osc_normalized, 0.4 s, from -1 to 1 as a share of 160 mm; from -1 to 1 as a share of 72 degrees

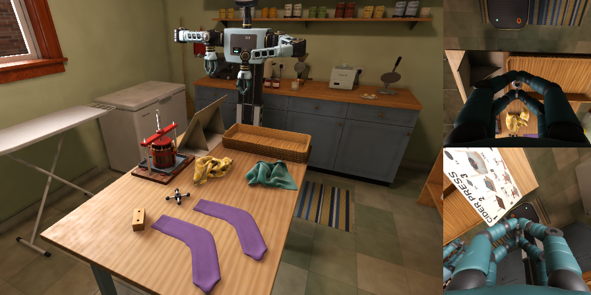R 400 -115 398, -1 0 -100, -50 -86 0, 0, tips 18 -5 130, 19 7 130, -19 6 131, -19 -7 131. L 401 120 299, 0 -1 -100, -3 100 -1, 0, tips 18 7 130, 19 -5 131, -19 -7 130, -19 6 130. Base. Camera 1894 653 725, -80 -37 -47, -42 91 0

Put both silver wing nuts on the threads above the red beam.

[0.001, -0.003, -0.001, 0.000, 0.000, 0.000, 1.00, 0.000, 0.000, 0.000, 0.000, 0.000, 0.000, 0.000, 0.000, 0.000, 0.000, 0.000, 0.000, 0.000, 0.000, 0.000, 0.000, 0.000, 0.000, 1.00, 0.000, 0.000, 0.000, 0.000, 0.000, 0.000, 0.000, 0.000, 0.000, 0.000, 0.000, 0.000, 0.000, -0.465, 0.000]
